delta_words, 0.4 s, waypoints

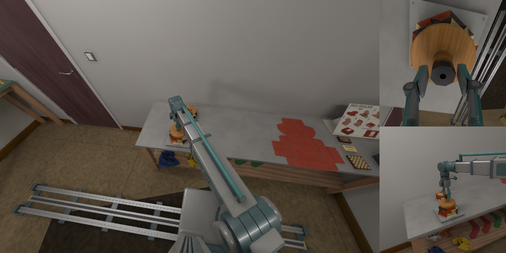R -86 739 566, 0 100 0, 9 0 -100, 46. Base. Camera 899, 0 80 60, 100 0 0

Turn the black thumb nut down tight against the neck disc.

R down 1 ccw 60
